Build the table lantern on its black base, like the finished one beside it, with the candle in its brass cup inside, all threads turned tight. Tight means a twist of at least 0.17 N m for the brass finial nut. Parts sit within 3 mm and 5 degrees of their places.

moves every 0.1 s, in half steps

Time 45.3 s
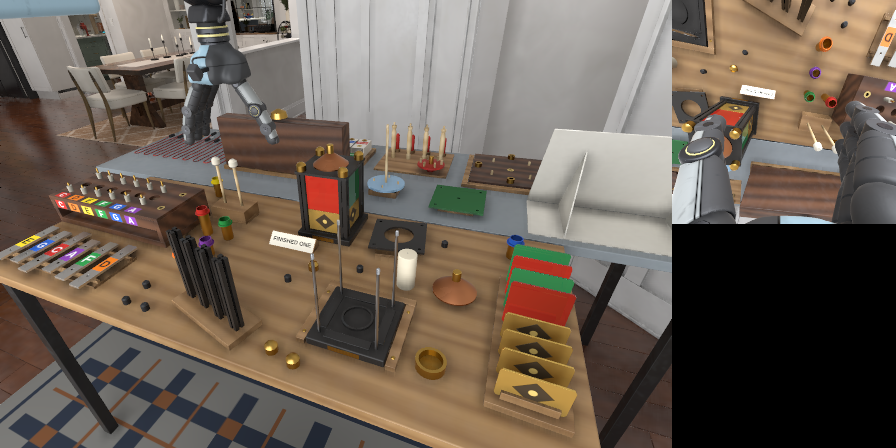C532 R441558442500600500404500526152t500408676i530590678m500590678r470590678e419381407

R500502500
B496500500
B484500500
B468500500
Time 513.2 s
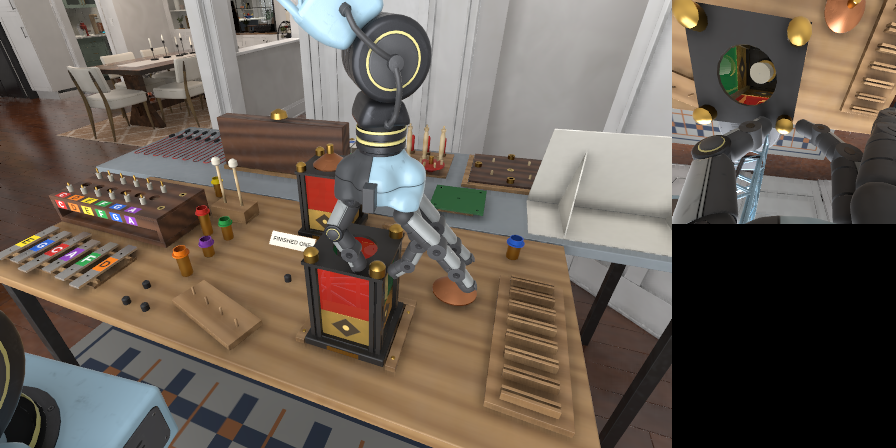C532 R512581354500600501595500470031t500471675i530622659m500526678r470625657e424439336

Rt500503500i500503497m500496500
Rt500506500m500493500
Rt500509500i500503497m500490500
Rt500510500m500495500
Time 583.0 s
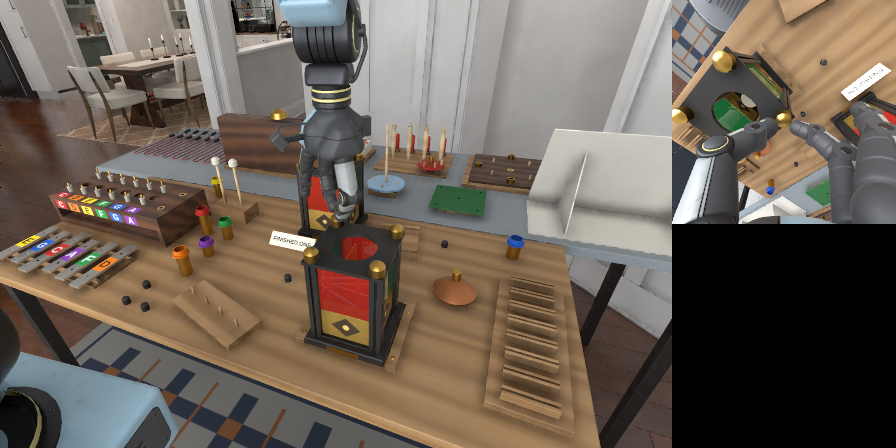C532 R497577390500600500463500593014t500480673i530595676m500518675r470595676e469441301

R502488498500442500500t500494502i500517491m500507502r500520489
R504496497500410500500t500493502i500518489m500507502r500519488e536514471
R504498497500398500500t500494502i500514490r500515489
R502498500500396500500i500506495m500503501r500511492
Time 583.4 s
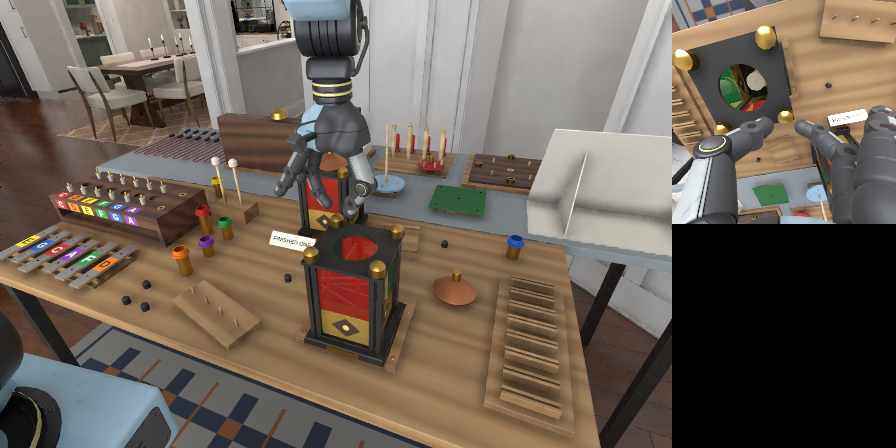C532 R498575390500600501416500555028t500473675i530615665m500525677r470619662e474443296

R500500500500420500500i500507495r500507494
R500502500500460500500r500504497
R500502500500490500500i500505496
Ri500506495
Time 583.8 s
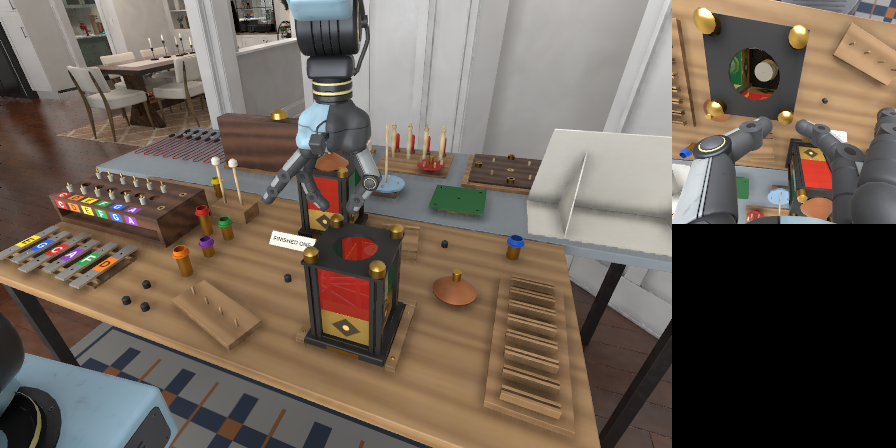C532 R498575390500600501405500530031t500472675i530621660m500526678r470625657e479445293

hold
R500506500
R496518501
R496532503
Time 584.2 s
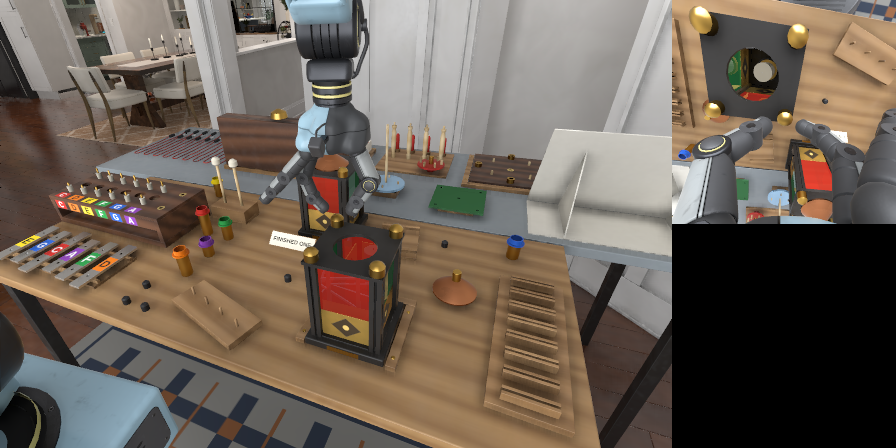C532 R497576390500600501405500530031t500472675i530624657m500526678r470625657e479446294

R496536503
R498532500
hold
R500508500
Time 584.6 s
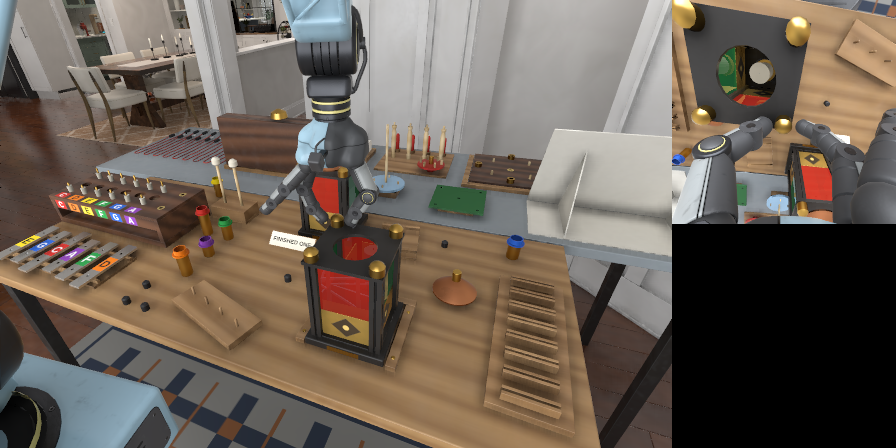C532 R497581390500600500405500530031t500472675i530624657m500526678r470625657e482447296

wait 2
Rt500501500m500499500
Rt500504500m500495500
Rt500508500m500492500
Rt500510500m500490500
Rt500502499i500499500m500495498r500499500
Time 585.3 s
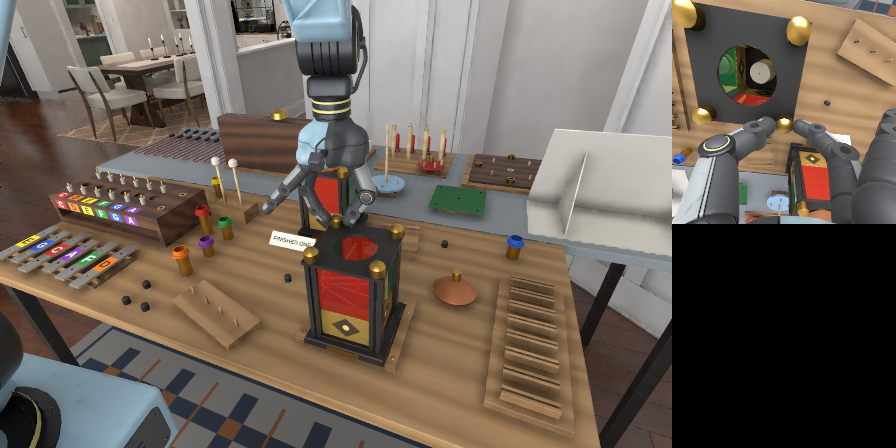C532 R497581390500600501405500530021t500477676i530624657m500521679r470624657e481447296

Rt500511495i500497503m500480491r500497503
Rt500521490i500493506m500466482r500494505
Rt500524489i500492506m500463480r500493506
Rt500525489i500492506m500462480r500492506
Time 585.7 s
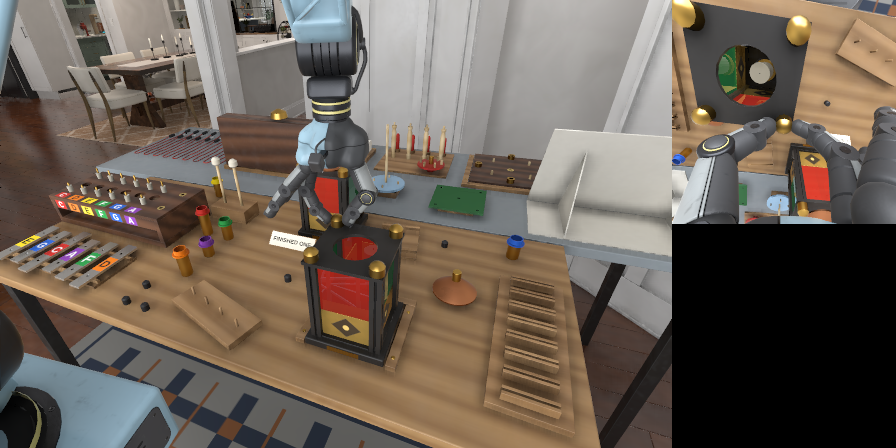C532 R497582390500600501405500530018t500478674i530616664m500519677r470616664e482447296

Ri500492506r500492506
Ri500492505r500492505
Ri500492505r500493505
Ri500492505r500494504
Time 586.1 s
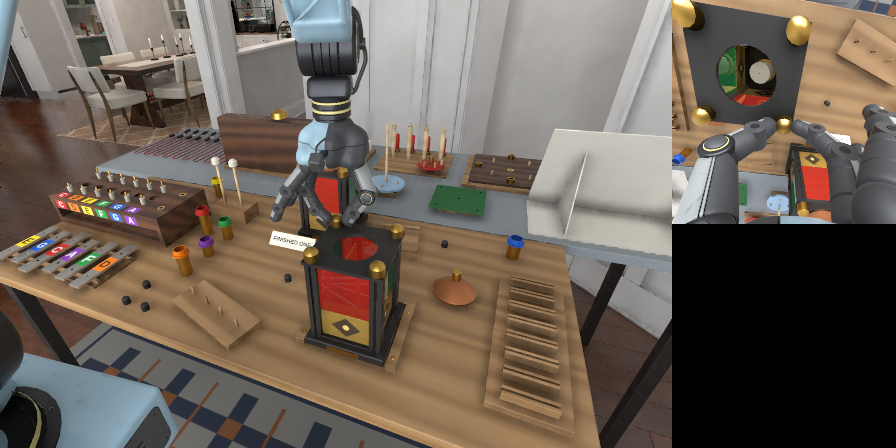C532 R497582390500600501405500530018t500478674i530608670m500519677r470608670e482447296

Ri500492505
R500502500500510500500i500492504r500500499
R500500500500526500500r500500499e488494504
R500500500500540500500i500496501r500498501
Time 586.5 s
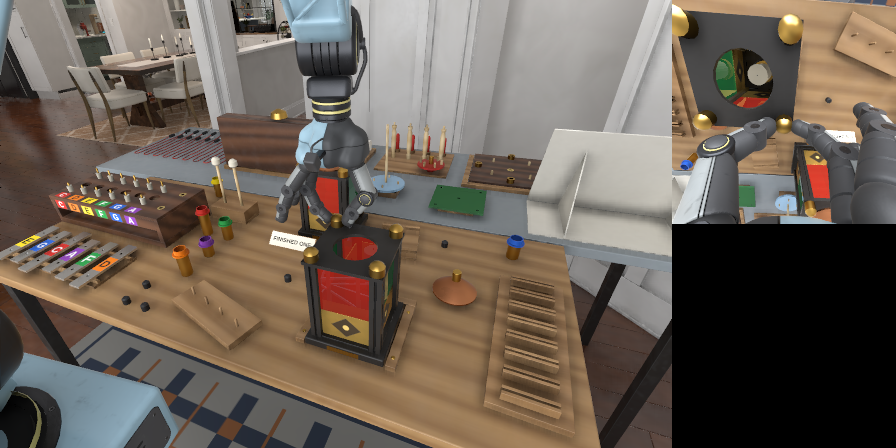C532 R497582390500600500409500541017t500478674i530598675m500519677r470605671e481447296

R500498500500544500500i500496501r500493503
R500498500500544500500
R500498500500544500500
R500498500500536500500r500496502
